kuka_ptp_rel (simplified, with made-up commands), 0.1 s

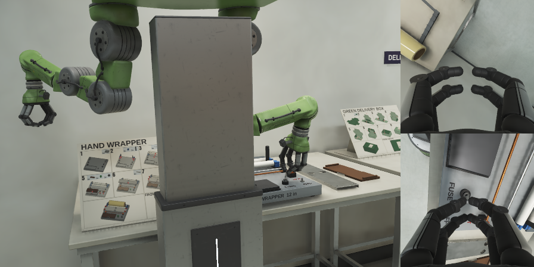R joints 91 -49 62 89 146 136 28, 147 -429 109, 27 8 -96, 93 24 29, 2, tips 19 -8 147, 18 10 146, -18 6 146, -18 -6 145. L joints 35 17 79 16 121 147 30, 497 492 310, 0 0 -100, -57 82 0, 14, tips 18 15 131, 18 -15 131, -18 -15 130, -18 15 131. Torso joints 841. Base. Camera -947 273 462, 94 -29 -15, -30 -95 -4

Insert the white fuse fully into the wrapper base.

R: PTP_REL {A1 -0.07, A2 0.17, A3 -0.35, A4 -0.06, A5 0.30, A6 -0.45, A7 0.31}
R: GRIP(0.0)
